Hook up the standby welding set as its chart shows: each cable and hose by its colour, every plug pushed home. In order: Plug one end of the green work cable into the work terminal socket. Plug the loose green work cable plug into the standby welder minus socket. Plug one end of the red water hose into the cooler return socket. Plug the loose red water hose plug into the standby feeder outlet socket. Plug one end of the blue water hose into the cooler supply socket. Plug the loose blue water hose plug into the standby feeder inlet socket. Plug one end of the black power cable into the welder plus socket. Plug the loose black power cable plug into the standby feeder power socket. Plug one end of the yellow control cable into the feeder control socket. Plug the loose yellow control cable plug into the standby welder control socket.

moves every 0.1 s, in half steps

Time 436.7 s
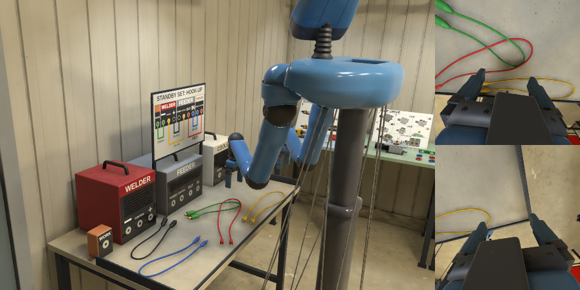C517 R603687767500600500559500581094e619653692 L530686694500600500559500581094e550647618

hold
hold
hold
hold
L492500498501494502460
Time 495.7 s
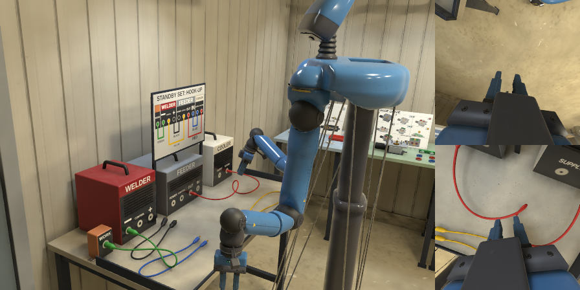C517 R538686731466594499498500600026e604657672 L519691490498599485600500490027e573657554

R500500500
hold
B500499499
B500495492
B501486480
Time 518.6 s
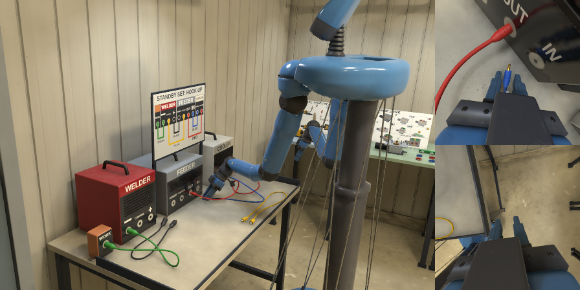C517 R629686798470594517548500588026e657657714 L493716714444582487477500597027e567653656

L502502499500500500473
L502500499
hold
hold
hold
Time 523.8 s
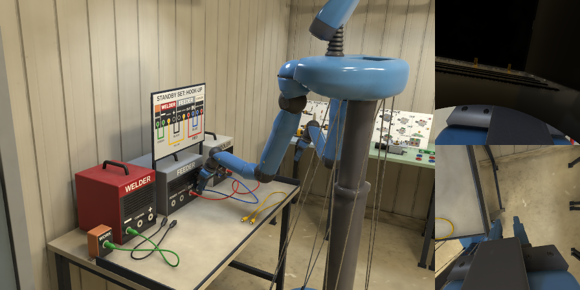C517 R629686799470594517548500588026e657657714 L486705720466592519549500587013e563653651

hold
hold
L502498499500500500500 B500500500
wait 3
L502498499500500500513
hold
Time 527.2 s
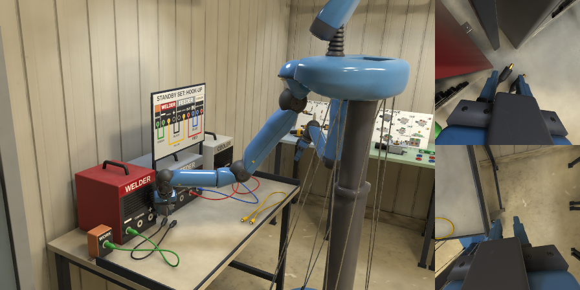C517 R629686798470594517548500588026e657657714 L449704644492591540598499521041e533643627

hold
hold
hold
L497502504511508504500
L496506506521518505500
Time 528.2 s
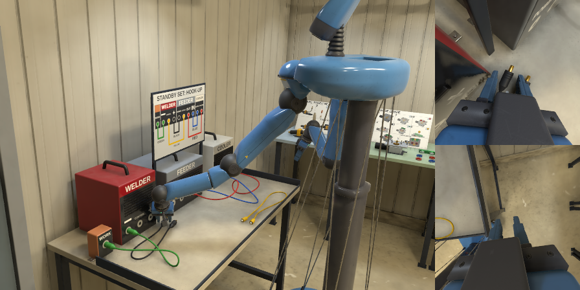C517 R629686798470594517548500588026e657657714 L448713645497581559600500505041e522634622

L500518500
L502508499
hold
hold
L500500500
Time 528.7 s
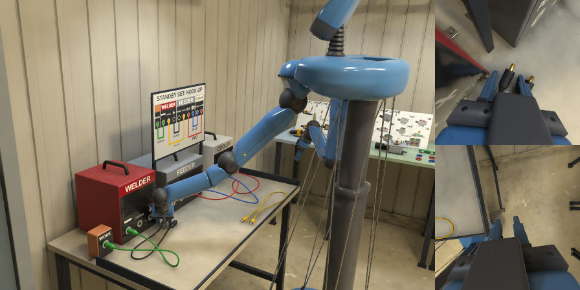C517 R629686799470594517548500588026e657657714 L448716645497581559600500505041e520632621

L500500500500502500460
hold
hold
hold
hold
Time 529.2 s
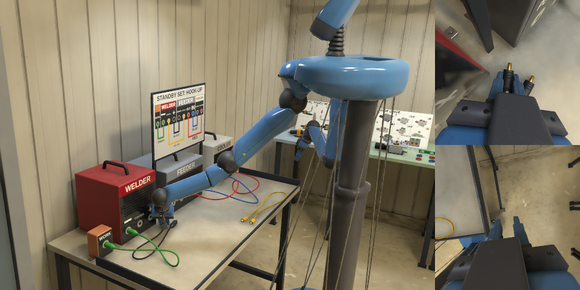C517 R629686799470594517548500588026e657657714 L448716645498581559600500504021e520631621

L500500500
L500498500
L500486500
L500470500
L500448500
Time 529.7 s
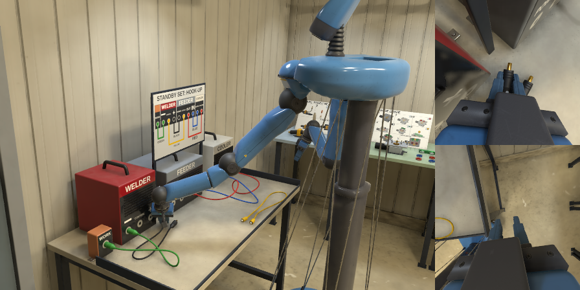C517 R629686799470594517548500588026e657657714 L448713645498581558600500504020e523634622

L501428502500498500500
L503424501498490501500
L504430500497482499500
L506452499495470498500
L508476498492458497500
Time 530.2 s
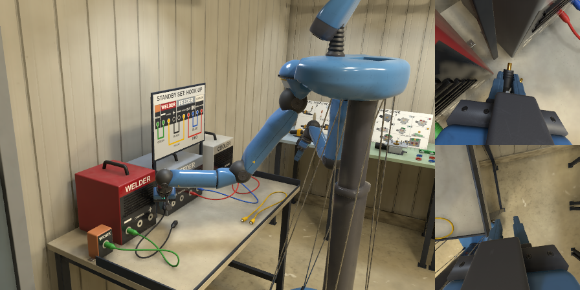C517 R629686799470594517548500588026e657657714 L449695645489583555598500519020e534643624

L508492498492450497500
L510498497491446496500
L512500496491444496500
L511500495490444494500
L513502494492446493500
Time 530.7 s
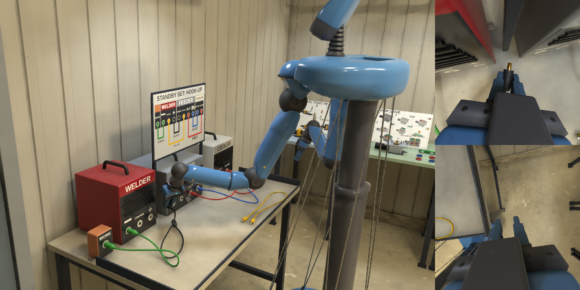C517 R629686799470594517548500588026e657657714 L452694644469588536576500565020e549651628

L513502494494448492500
L510504497495460494500
L508506498496472496500
L505508497498484496500
L502508499
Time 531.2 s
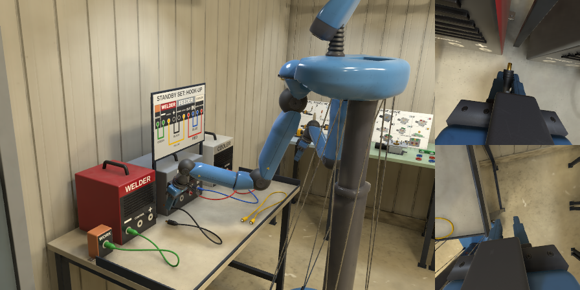C517 R629686799470594517548500588026e657657714 L454695643464591521551500586020e554653631

L500506500
L500502500500500500500
hold
hold
L493498486
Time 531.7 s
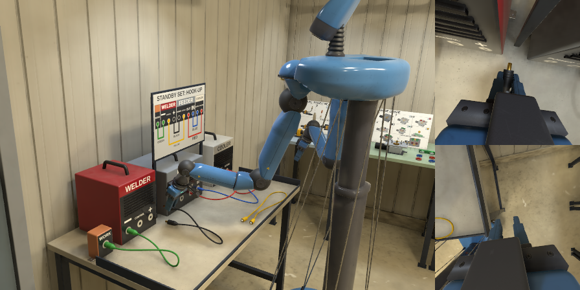C517 R629686799470594517548500588026e657657714 L454697643465591520550500587020e554653631

L482500469
L468508454
L460518446501500502500
L462532461
L468542480
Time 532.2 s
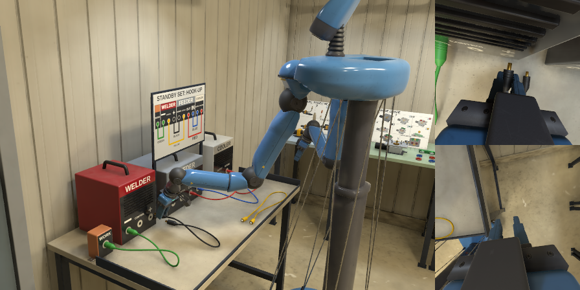C517 R629686798470594517548500588026e657657714 L445702632464591521550500587020e546650627

L478532496
L487514505
L488504511
L483500511
L482498509
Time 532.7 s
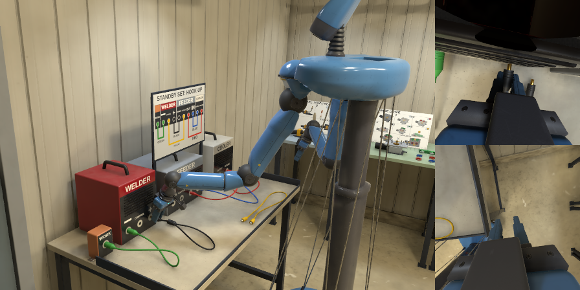C517 R629686799470594517548500588026e657657714 L440706633464591521550500587020e541647627

L485500510
L488500508
hold
hold
L487500506
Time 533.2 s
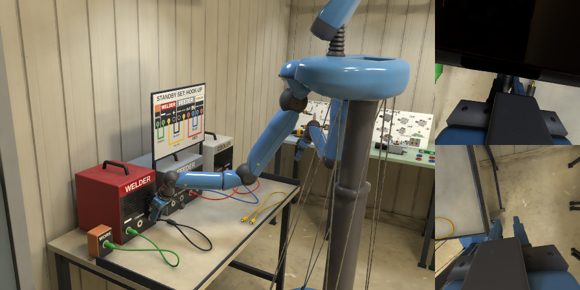C517 R630686798470594517548500588026e657657714 L439706634464591520549500587020e539646627

L481500512501500502500
L476498514
L469498518
L471498517
hold
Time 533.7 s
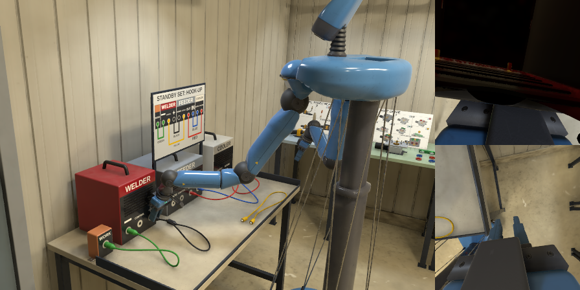C517 R630685798469594517548500588026e657657714 L438706634466592520549500587020e537645628

L480498510
L489498505
L498498501
L504498500
L506498499
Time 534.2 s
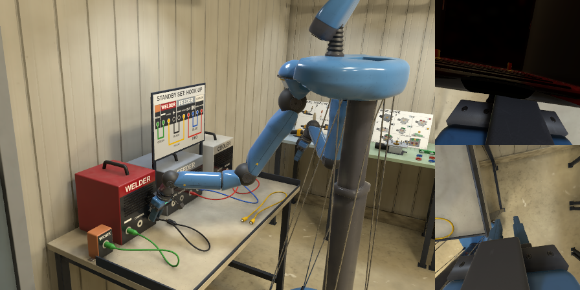C517 R629686799470594517548500588026e657657714 L438706634464591520549500587020e539646628

hold
hold
L502496499500500500500 B500500500
hold
L503496501
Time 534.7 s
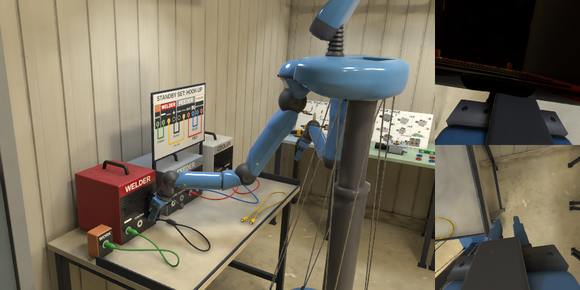C517 R629686799470594517548500588026e657657714 L438706634463591520549500587020e539646628

hold
L502498499
hold
hold
hold
L502498499500500500514
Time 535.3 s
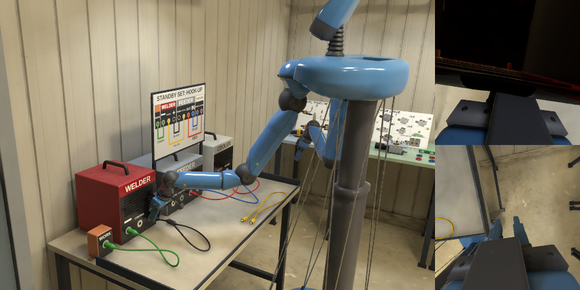C517 R629686799470594517548500588026e657657714 L438706634463591520549500587020e539646628

hold
hold
hold
L502496499
L505486497
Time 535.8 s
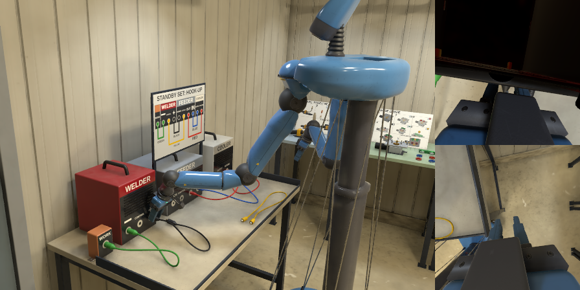C517 R629686799470594517548500588026e657657714 L438705634463591520549500587034e539646628

L511474495
L518456495500502500500
L523448502
L536464518500504500500
L546486537500508500500
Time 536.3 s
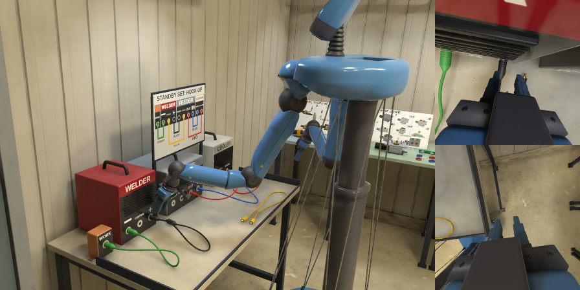C517 R629686799470594517548500588026e657657714 L445695636464591521551501586034e545649628

L554510549500512500500
L555528551502512499500
L540544536502508499500
L521550519500504500500
L509542509500502500500
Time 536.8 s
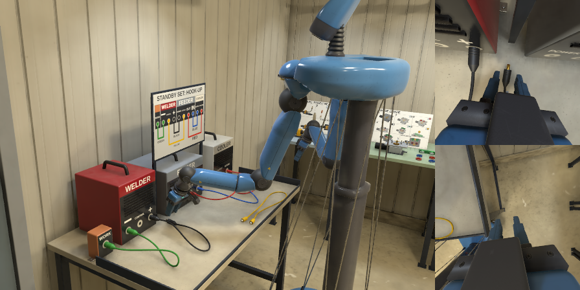C517 R629686799470594517548500588026e657657714 L456704646465591524558500582034e556653631

L503526501
L500512500
hold
hold
hold
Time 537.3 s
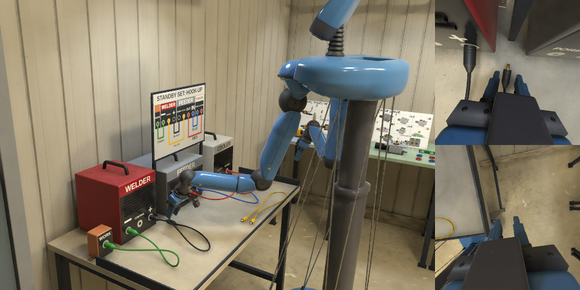C517 R629686799470594517548500588026e657657714 L456707646465591524558500581034e556654631

hold
L500510500499500498500
L502520499
L500532500
L500540500
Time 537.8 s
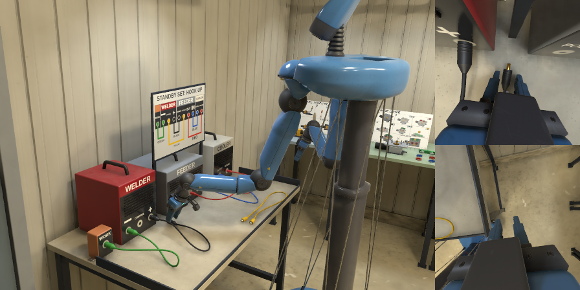C517 R629686799470594517548500588026e657657714 L456711646466591524558500581034e556653631

L500534500
L502522499
L502510499
L500502500
L500500500
hold
L500500500500500500466
hold
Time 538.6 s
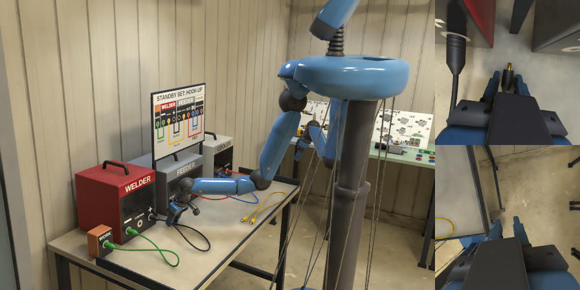C517 R629686799470594517548500588026e657657714 L456717646466591524558500582034e555653631

hold
hold
hold
hold
L500496500
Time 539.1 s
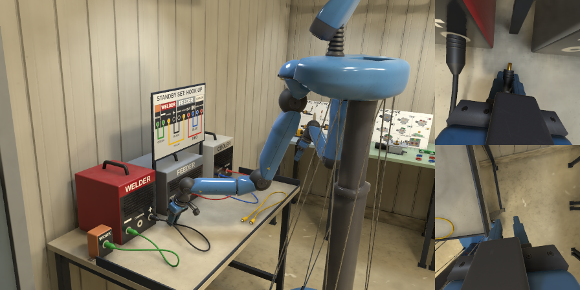C517 R629686799470594517548500588026e657657714 L456717646466591524558500582020e555653631

L500484500
L500466500
L500442500
L504422504
L513420521499496498500
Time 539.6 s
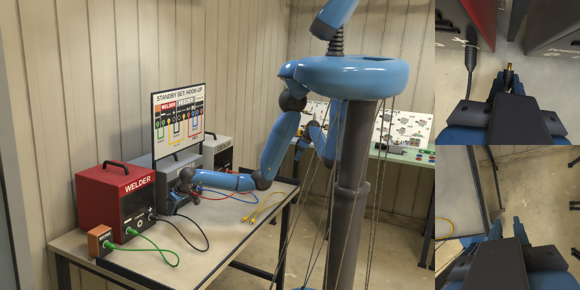C517 R629686799470594517548500588026e657657714 L456705646466591524558500582020e556654631

L522432538499490498500
L528460551500488500500
L528486551500488500500
L519504533
L507510514502496499500
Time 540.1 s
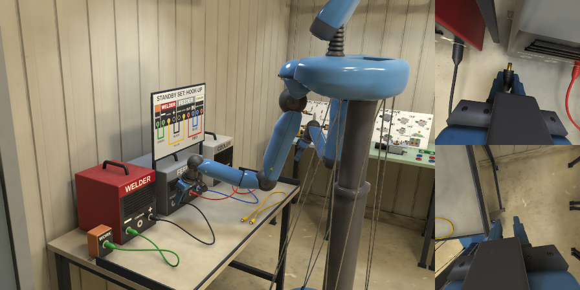C517 R629686799470594517548500588026e657657714 L463695658464591520550501586020e561655634

hold
L500502500500500500500
hold
hold
L508500512
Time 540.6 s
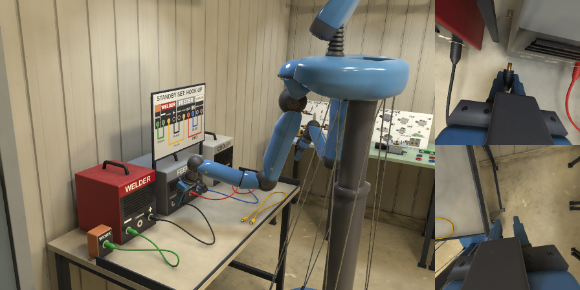C517 R629686799470594517548500588026e657657714 L463697658464591520549500587020e562655634

L513504525
L514518540
L511534548
L503538537
L495534521
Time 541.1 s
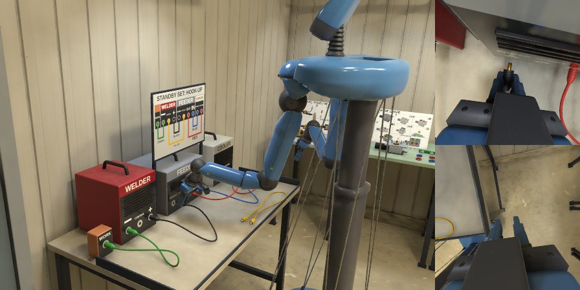C517 R629686799470594517548500588026e657657714 L465704668465591520549500587020e563655636

L490520512
L488508506
L486500507
L485498510
L484500508
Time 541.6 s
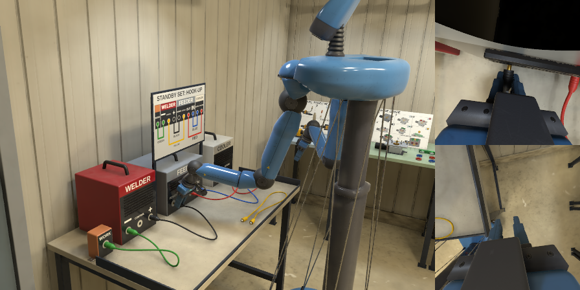C517 R629686799470594517548500588026e657657714 L461706671465591520549500587020e560654637

L486498507
L488500506
hold
hold
L488500506
L481498512
